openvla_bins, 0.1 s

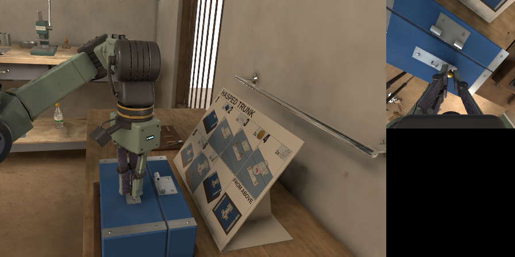R -117 114 593, -9 92 38, 73 32 -60, 10. Base. Camera 1298, 10 -92 -38

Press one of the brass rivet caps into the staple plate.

128 130 129 128 128 128 0 128 128 128
